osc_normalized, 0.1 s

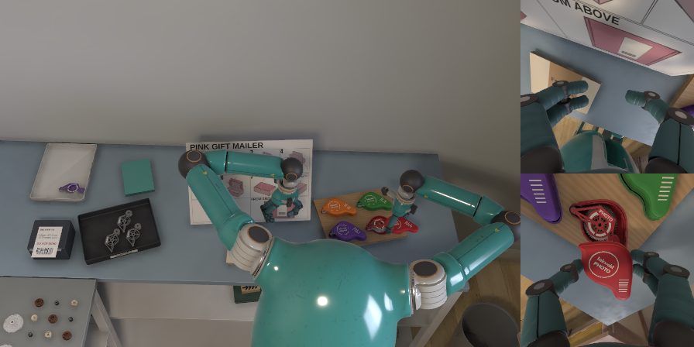R 426 -189 72, 1 -1 -100, 89 -45 2, 66, tips 0 -42 145, 12 40 147, -12 43 146. L 348 197 81, -12 7 -99, 50 -86 -12, 48, tips 0 33 130, 12 -32 132, -12 -33 132. Base. Camera -694 84 1652, 61 11 -79, 22 -98 3

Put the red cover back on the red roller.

[0.033, 0.085, -0.037, 0.022, 0.018, -0.001, 0.19, 0.000, 0.000, 0.000, 0.000, 0.000, 0.000, 0.000, 0.000, 0.000, 0.000, 0.000, 0.000, 0.000, 0.000, 0.000, -0.20, 0.000, 0.085, 0.035, 0.000, -0.051, 0.001, 0.000, -0.057, 0.008, 0.000, 0.000, 0.000]
